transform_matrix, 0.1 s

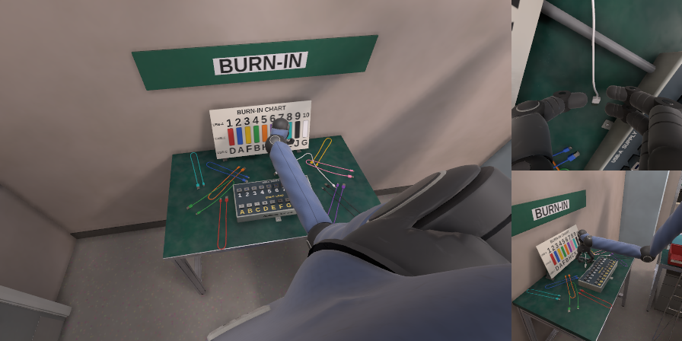R 684 -595 35, -7 -3 -100, -100 5 7, 28, tips 0 -26 158, 15 24 160, -15 24 160. Base. Head -35 50. Camera 119 -51 951, 52 -36 -77, -57 -82 0
matrix: -0.045 -0.996 -0.072 0.684 -0.999 0.047 -0.025 -0.595 0.028 0.070 -0.997 0.035; gripper: 0.028; thumb: 0.000 -0.026 0.158; index: 0.015 0.024 0.160; middle: -0.015 0.024 0.160
base: 0.000 0.000 0.000
head: -0.610 0.874

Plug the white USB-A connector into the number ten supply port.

matrix: -0.059 -0.992 -0.112 0.684 -0.985 0.076 -0.154 -0.592 0.161 0.101 -0.982 0.033; gripper: 0.022; thumb: 0.000 -0.022 0.156; index: 0.015 0.020 0.158; middle: -0.015 0.022 0.159
head: -0.607 0.873
